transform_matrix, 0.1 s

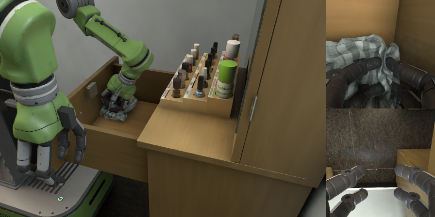R 453 -362 211, 0 0 -100, 0 100 0, 37, tips 19 -27 147, 18 27 147, -18 26 147, -18 -27 146. L 316 73 31, -49 10 -87, -87 -5 48, 1, tips 18 11 147, 18 -6 144, -18 -1 140, -18 14 147. Base. Camera 725 -613 564, -24 78 -57, 95 30 1
right matrix: -1.000 0.000 -0.002 0.453 0.000 1.000 0.000 -0.362 0.002 0.000 -1.000 0.211; gripper: 0.037; thumb: 0.019 -0.027 0.147; index: 0.018 0.027 0.147; middle: -0.018 0.026 0.147; ring: -0.018 -0.027 0.146
left matrix: -0.003 -0.874 -0.485 0.316 -0.993 -0.054 0.102 0.073 -0.116 0.482 -0.868 0.031; gripper: 0.001; thumb: 0.018 0.011 0.147; index: 0.018 -0.006 0.144; middle: -0.018 -0.001 0.140; ring: -0.018 0.014 0.147
base: 0.000 0.000 0.000

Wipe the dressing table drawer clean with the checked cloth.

right matrix: -1.000 0.000 -0.003 0.453 0.000 1.000 0.001 -0.362 0.003 0.001 -1.000 0.211; middle: -0.018 0.026 0.146
left matrix: 0.013 -0.875 -0.483 0.311 -0.995 -0.058 0.077 0.064 -0.096 0.480 -0.872 0.012; gripper: 0.000; thumb: 0.019 -0.020 0.127; index: 0.018 0.031 0.118; middle: -0.018 0.025 0.123; ring: -0.018 -0.028 0.118
